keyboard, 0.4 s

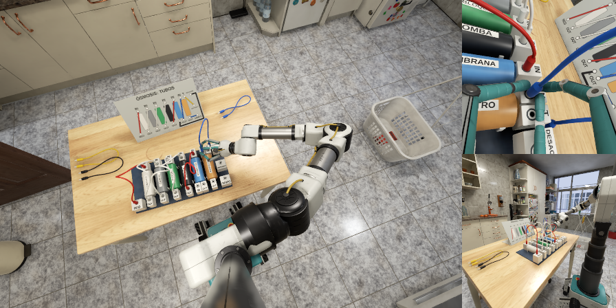R -155 1035 426, -78 59 22, 23 -6 97, 15, tips 0 -21 199, 10 4 198, -7 5 198. Base. Camera 1120, 0 93 36, 100 0 0

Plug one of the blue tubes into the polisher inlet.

> a1 r19 s4 k3 l9
